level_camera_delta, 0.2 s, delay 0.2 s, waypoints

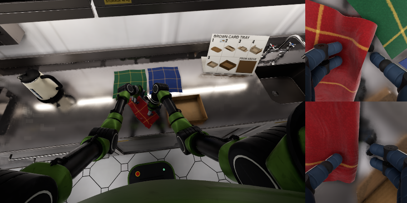R 15 906 419, 7 99 7, 67 -10 74, 40, tips 0 -29 145, 12 28 146, -12 28 147. L -97 906 523, 7 100 7, 67 -10 73, 40, tips 0 29 145, 12 -28 146, -12 -28 147. Base. Camera 928, 0 88 48, 100 0 0

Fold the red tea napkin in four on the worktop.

R505492505499500500501t500500500i500501500m500500500 L504492504499500500501t500500500i500499501m500499501 B500500500
